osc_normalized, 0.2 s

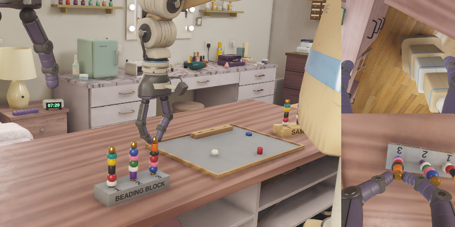R 441 -143 123, 0 0 -100, 36 93 0, 10, tips 0 -14 145, 0 13 146. L 454 282 307, 0 0 -100, 0 -100 0, 126, tips 0 75 146, 0 -74 147. Base. Camera 95 687 410, 34 -91 -25, -93 -36 4

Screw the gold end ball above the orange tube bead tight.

[0.000, 0.000, 0.000, 0.000, 0.000, 0.000, 0.74, 0.000, -0.026, 0.003, 0.000, 0.025, 0.003, 0.000, 0.000, 0.000, 0.000, 0.000, 0.000, -1.00, 0.000, 0.000, 0.000, 0.000, 0.000, 0.000, 0.000, 0.000, 0.000]
